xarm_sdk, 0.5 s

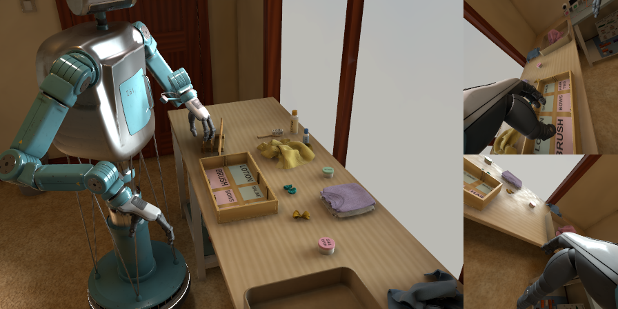R 326 -455 154, 0 0 -100, 100 0 0, 96, tips 15 -12 123, 21 106 124, 4 106 125. L 344 45 226, 0 0 -100, -89 46 0, 46, tips 15 -15 124, 24 -75 125, 6 -78 125. Base. Camera 757 -1301 915, -19 85 -48, 98 20 -3
right.set_servo_cartesian([326.2, -454.5, 153.9, -180.0, 0.0, 90.0])
right.set_gripper_position(850)
right.move_thumb(15.0, -12.0, 123.1)
right.move_index(21.2, 105.6, 124.3)
right.move_middle(4.0, 106.3, 125.3)
left.set_servo_cartesian([343.6, 44.8, 226.1, -179.8, 0.3, -117.3])
left.set_gripper_position(407)
left.move_thumb(15.3, -15.5, 124.4)
left.move_index(23.9, -74.6, 125.3)
left.move_middle(5.9, -78.1, 125.4)
base.move(0.0, 0.0, 0.0)

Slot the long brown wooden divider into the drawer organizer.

left.set_servo_cartesian([342.5, 101.0, 213.9, -180.0, 0.3, -139.2])
left.set_gripper_position(183)
left.move_thumb(15.3, -27.2, 124.5)
left.move_index(23.9, -63.6, 125.5)
left.move_middle(5.9, -63.2, 125.5)
base.move(-0.2, 0.2, 0.0)
